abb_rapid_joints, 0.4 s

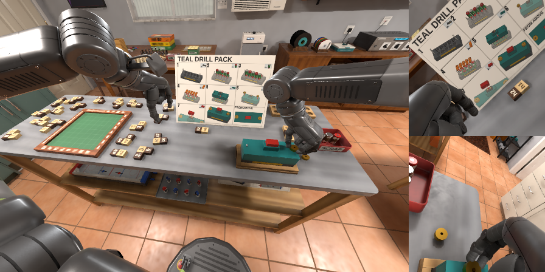R joints 125 14 -124 86 111 -105 163, 490 -158 57, -1 0 -100, -26 -96 0, 16, tips 15 30 124, 24 61 125, 6 61 126, -10 43 56, -22 42 51. L joints 150 67 -116 127 88 -77 59, 420 262 171, 0 0 -100, -100 0 0, 39, tips 15 -9 124, 15 -83 125, 7 -43 74, -10 -40 66, -22 -39 60. Torso joints 215. Base. Head 18 40. Camera 133 27 420, 64 24 -73, 31 -95 -4
T_ROB_R: MoveAbsJ [125.0,13.9,-123.6,85.5,110.9,-104.8,163.1], vmax, fine, tool0;
T_ROB_R: g_MoveTo 15.9;
T_ROB_R: Set_thumb [15.1,30.3,124.2];
T_ROB_R: Set_index [23.8,60.9,124.6];
T_ROB_R: Set_middle [5.7,61.5,125.6];
T_ROB_R: Set_ring [-10.5,42.6,55.7];
T_ROB_R: Set_little [-22.0,42.2,50.8];
T_ROB_L: MoveAbsJ [150.1,67.0,-116.3,127.0,88.3,-77.2,58.6], vmax, fine, tool0;
T_ROB_L: g_MoveTo 38.8;
T_ROB_L: Set_thumb [14.9,-9.5,124.5];
T_ROB_L: Set_index [15.0,-83.5,125.2];
T_ROB_L: Set_middle [6.6,-43.1,73.6];
T_ROB_L: Set_ring [-10.2,-40.1,65.8];
T_ROB_L: Set_little [-21.6,-38.6,59.8];
Set_torso [214.6];
Set_base [0.0,0.0,0.0];
Set_head [18.0,40.1];

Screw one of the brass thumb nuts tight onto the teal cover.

T_ROB_R: MoveAbsJ [125.2,14.0,-123.5,86.1,110.3,-104.6,162.5], vmax, fine, tool0;
T_ROB_R: g_MoveTo 15.7;
T_ROB_R: Set_thumb [15.2,29.2,124.2];
T_ROB_R: Set_index [23.8,62.0,124.6];
T_ROB_R: Set_middle [5.7,62.6,125.6];
T_ROB_R: Set_ring [-10.7,42.9,55.4];
T_ROB_R: Set_little [-21.3,41.3,51.4];
T_ROB_L: g_MoveTo 39.2;
T_ROB_L: Set_thumb [14.9,-9.9,124.5];
T_ROB_L: Set_index [15.0,-82.9,125.2];
T_ROB_L: Set_middle [6.6,-43.6,73.4];
T_ROB_L: Set_ring [-10.3,-40.1,65.7];
T_ROB_L: Set_little [-21.4,-38.6,59.9];
Set_base [0.1,0.0,0.0];
